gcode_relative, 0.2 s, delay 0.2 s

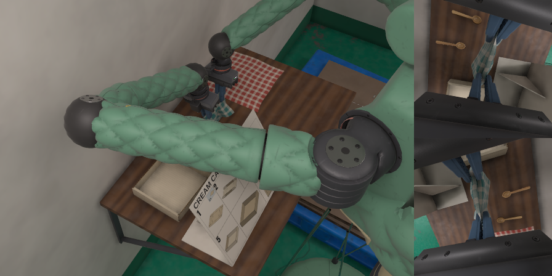R 685 14 209, -15 15 -98, 95 28 -10, 3. L 660 98 210, -6 -20 -98, -95 -28 11, 10. Base. Camera -150 799 1534, 45 -39 -81, -66 -75 -1

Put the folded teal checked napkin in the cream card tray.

T1 G91 G1 X-14.7 Y30.8 Z0.0 A-1.2 B1.7 C0.0 S4.4
T2 G91 G1 X-15.1 Y31.6 Z-0.4 A0.4 B2.4 C-0.4 S7.4
